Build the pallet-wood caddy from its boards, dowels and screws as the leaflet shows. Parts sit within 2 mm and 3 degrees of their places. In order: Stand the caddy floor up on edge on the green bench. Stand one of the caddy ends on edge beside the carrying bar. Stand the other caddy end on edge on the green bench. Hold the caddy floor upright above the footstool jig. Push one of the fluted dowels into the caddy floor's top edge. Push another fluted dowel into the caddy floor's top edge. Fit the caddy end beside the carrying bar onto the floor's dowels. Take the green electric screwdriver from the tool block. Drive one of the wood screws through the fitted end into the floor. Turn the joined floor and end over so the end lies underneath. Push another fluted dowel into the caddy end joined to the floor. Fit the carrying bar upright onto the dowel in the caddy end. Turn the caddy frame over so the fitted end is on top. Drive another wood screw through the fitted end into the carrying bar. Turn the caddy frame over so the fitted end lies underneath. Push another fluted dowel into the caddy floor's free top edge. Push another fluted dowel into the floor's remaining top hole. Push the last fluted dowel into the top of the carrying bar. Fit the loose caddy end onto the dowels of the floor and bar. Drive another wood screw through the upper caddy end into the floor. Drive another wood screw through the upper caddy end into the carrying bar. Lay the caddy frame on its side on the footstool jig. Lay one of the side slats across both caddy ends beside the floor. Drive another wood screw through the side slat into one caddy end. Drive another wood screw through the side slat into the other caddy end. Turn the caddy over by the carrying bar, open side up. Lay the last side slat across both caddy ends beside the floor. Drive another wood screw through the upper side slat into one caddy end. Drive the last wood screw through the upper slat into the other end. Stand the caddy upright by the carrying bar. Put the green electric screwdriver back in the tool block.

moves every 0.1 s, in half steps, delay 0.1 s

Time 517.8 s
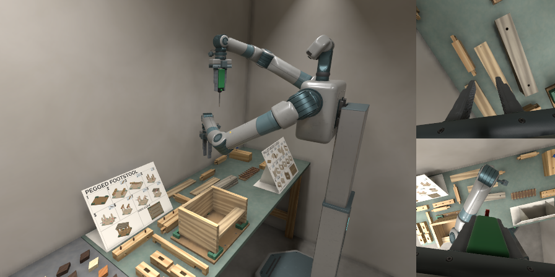C517 R517536606500600500585500553042e591489645 L500651631500600500554500416077e522598550

L502502496500480500500
L502504496500470500500
L502506496500462500500
L502506496500460500500
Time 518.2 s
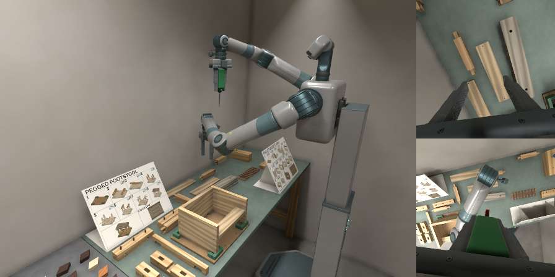C517 R517536606500600501585500553042e591489645 L500652630501600500567499425080e523600550

R506496501 L502508496500458500500
L503508498500458500500
L504508495500456500500
L502508496500458503500
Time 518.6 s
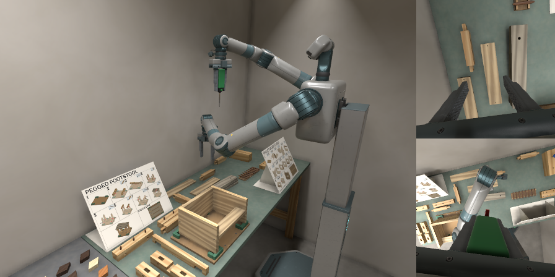C517 R517536606500600501585500553042e591489645 L500654630501600500583499445080e525602550

L502508496498458501500
L503508498500458500500
L505508496500458500500
L502508496500458500500
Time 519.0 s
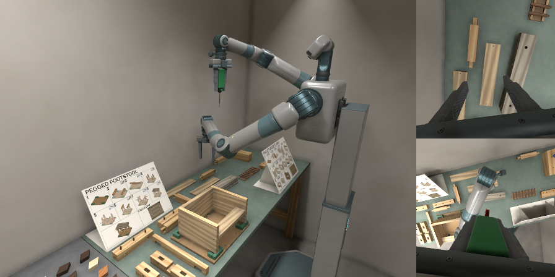C517 R517536606500600501585500553042e591489645 L500656629501600500595499468080e527605550

L502508496500458500500
L502508496500456500500
L504508495500456500500
L504508495500458500500
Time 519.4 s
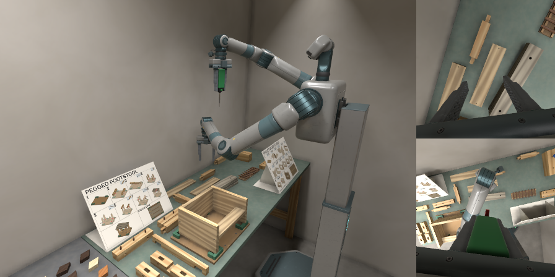C517 R517536606500600501585500553042e591489645 L499658628501600500600499490080e529607550

L502508496500458500500
L502508496500458500500
L502508496498458501500
L502508493498458501500
